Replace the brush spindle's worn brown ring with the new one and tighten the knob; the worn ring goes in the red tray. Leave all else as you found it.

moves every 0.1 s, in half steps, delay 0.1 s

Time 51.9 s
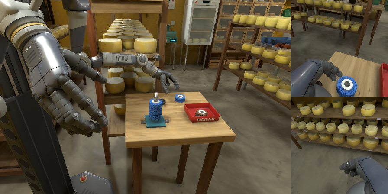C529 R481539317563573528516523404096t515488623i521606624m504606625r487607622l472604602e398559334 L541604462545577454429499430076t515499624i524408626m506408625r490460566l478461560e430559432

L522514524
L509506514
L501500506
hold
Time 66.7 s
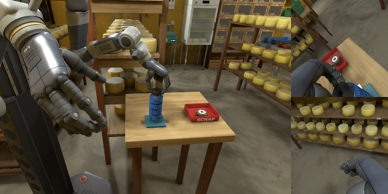C529 R480539317563573528516523404096t515488623i521606624m504606625r487607622l472604602e398558335 L514580409498600501400498508035t517479624i525429625m507429625r490457556l478458551e425557445

Lt504455480
hold
L498500499500500500500
hold
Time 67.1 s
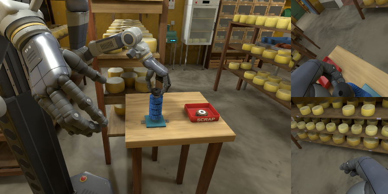C529 R481539317563573528516524404096t515488623i521606624m504606625r487607622l472604602e398559335 L514580409499600500403499524035t516479624i525429625m507429625r490457556l478458551e424557447

hold
Lt502465488i497518495m499517494
Lt500487498i499506499m500506499
Lt500501500i500499500m500499500
Lt500502500i500498500m500498500
Lt501502500i500497500m500497500
Lt500503500i500496500m500496500
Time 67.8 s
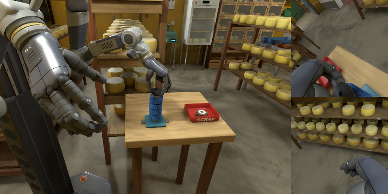C529 R481539317563573528516524404096t515488623i521606624m504606625r487607622l472604602e398559334 L515580409499600500403499524040t516482625i525427625m507427625r490457556l478458551e424557446

Lt500511499i500489500m500488500r500502504l500501501
Lt499510500i499490500m500490500r500501503l501502505
Lt499506500m500494500r500502507l500501504
Lt499500500i499498500r500500504l500501503
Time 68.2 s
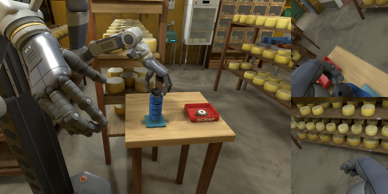C529 R481539317563573528516524404096t515488623i521606624m504606625r487607622l472604602e398559335 L514580409499600500403499524059t516491624i524418626m507417625r490458559l478460553e424557447

L504498505r500500504l500500502
L536500521501498498500r500500502
L568502529500494497500t500499500r500500502l500500502
L572502503498492499500r500500502
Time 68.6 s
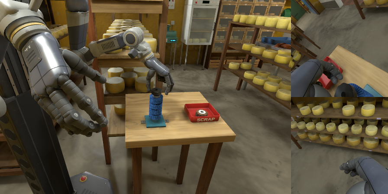C529 R481539317563573528516523404096t515488623i521606624m504606625r487607622l472604602e398559335 L518580411499600501403499523061t515492624i524415626m507416625r490459564l478460557e426558443

L557500465500492497500l500500502
L521498441501492498500t504494501r500501501l501500501
L481498437500492500500t509496501r500501501l501500501
L445500463500492500500t510502501
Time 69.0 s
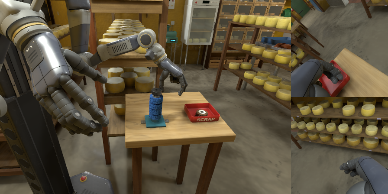C529 R481539317562573528516523404096t515488623i521606624m504606625r487607622l472604602e398559335 L530580408500600500402500517056t508487624i524415626m507416625r490459565l478460559e434558427

L429502503501492498500t508508501l500501501
L448502544501492498500t502511500
L482502569500492500500t497511500
L527502562500492500500t493507500
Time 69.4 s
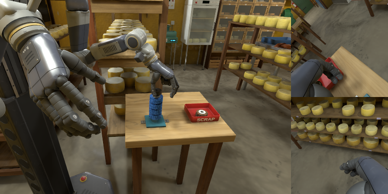C529 R480539316563572528516524404096t515488623i521606624m504606625r487607622l472604602e398559335 L519580405500600500401500512057t526488625i524415626m507416625r490460566l478461560e428558440

L559502535500492500500t489498500
L561500490500492500500t491489500
L546500450498494499500t498486500
L502500435500492497500t505489501
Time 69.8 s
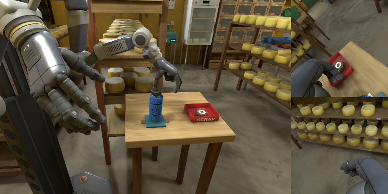C529 R480538318563573528516523404096t515488623i521606624m504606625r487607622l472604602e398559335 L527581414499600500400499506068t508499623i524415626m507416625r490460566l478461560e432558431

L457500444501490498500t510495501
L432500485500492500500t510503501
L433502531500492500500t506510501
L467502563501492498500t499512501
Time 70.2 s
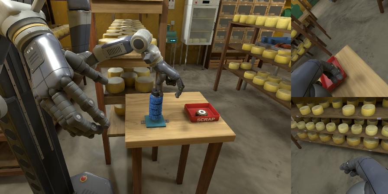C529 R481539316563573528516524404096t515488623i521606624m504606625r487607622l472604602e398559335 L524581403500600500400500501048t519479624i524415626m507416625r490460566l478461560e431558434

L509502573501492498500t493512500
L546504553502492501500t488504500
L567504514500492500500t487491500
L556502467498492499500t496486500e533500417
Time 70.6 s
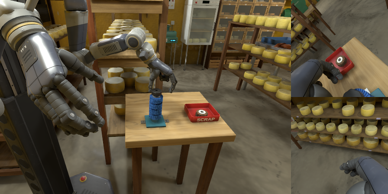C529 R479538317563572528516523404096t515488623i521606624m504606625r487607622l472604602e398559334 L522581415499600500400499495073t516504624i524415626m507416625r490460566l478461560e428558437

L524500436501492498500t503488500
L476500438501492498500t509493501
L437500464501492498500t511502501
L429500513500492500500t508510502
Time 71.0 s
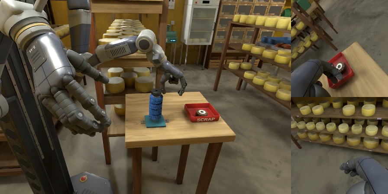C529 R482539317562573528516524404096t515488623i521606624m504606625r487607622l472604602e398559335 L529581407500600500401500489049t510480623i524415626m507416625r490460566l478461560e433558427

L447500556500490500500t501514501
L493502571500492500500t494512501
L535504565500492500500t489505500
L560502526501492498500
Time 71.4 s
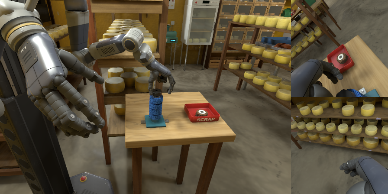C529 R479538316563572528516524404096t515488623i521606624m504606625r487607622l472604602e398559334 L519581412500600500401500484070t525500624i524415626m507416625r490460566l478461560e428558441

L565502482501492498500t495487500
L534500446500492500500t503487500
L492500430500492500500t508491501
L451500452501492498500t511500501
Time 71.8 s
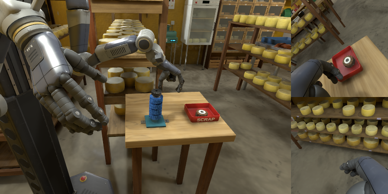C529 R481539318562573528516523404096t515488623i521606624m504606625r487607622l472604602e398559335 L530582413499600500403499478057t505487623i524415626m507416625r490460566l478461560e433558425

L427500494501492498500t509508501
L441500541501492498500t502512501
L472502569500492500500t495512501
L517502572500490500500t492508501
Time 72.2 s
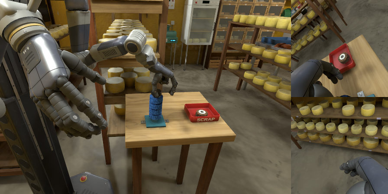C529 R480539316563572528516524404096t515488623i521606624m504606625r487607622l472604602e398559335 L520581408500600500404500473056t527487624i524415626m507416625r490460566l478461560e430558438

L555502550501492498500t491496500
L570502502501492498500t492487500e529498388
L561500453500492500500t499484500
L513500421500492500500t504489500
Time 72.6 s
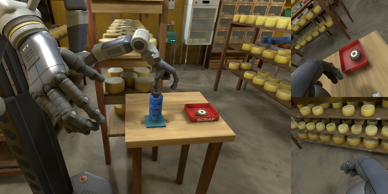C529 R480538318563573528516523404096t515488623i521606624m504606625r487607622l472604602e398559335 L527582419500600500406500466067t509498623i524415626m507416625r490460566l478461560e432558428

L459498424501492498500t509497501
L415496471501492498500t506502501
L403490521500492497500t503504501
L438494531t500504500
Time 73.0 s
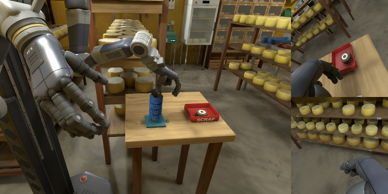C529 R481539316563573529516524404096t515488623i521606624m504606625r487607622l472604602e398559335 L522582405499600500408500461055t515486624i524415626m507416625r490460566l478461560e431558429

L480500518
Lt499502500
hold
L498498496
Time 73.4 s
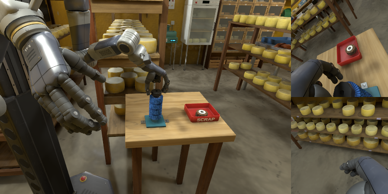C529 R481539317563573528516523404096t515488623i521606624m504606625r487607622l472604602e398559335 L514581410500600500408500460059t515490624i524416626m507416625r490460566l478461560e430558442

hold
L493496503
L493498503
hold
